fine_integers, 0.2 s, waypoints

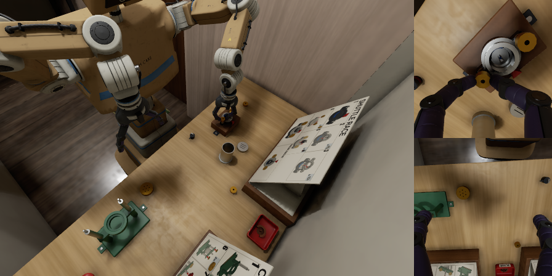R 368 -176 285, 0 0 -100, 0 100 0, 126, tips 0 -74 146, 0 74 147. L 405 188 85, 0 -1 -100, 61 80 -1, 14, tips 0 16 146, 0 -15 147. Base. Camera 736 -299 832, -35 41 -85, 70 71 6
36783,-17605,28528,-8,-31393,14,12610,0,-7440,14612,0,7365,14673,40487,18819,8510,-10040,-29767,103,1443,0,1582,14552,0,-1521,14656,0,0,0

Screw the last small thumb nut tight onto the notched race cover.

36798,-17618,28506,-7,-31391,3,12610,0,-7436,14613,0,7360,14675,40550,18744,8577,-16931,-26434,110,25,0,503,14114,0,139,13947,1,-4,-1
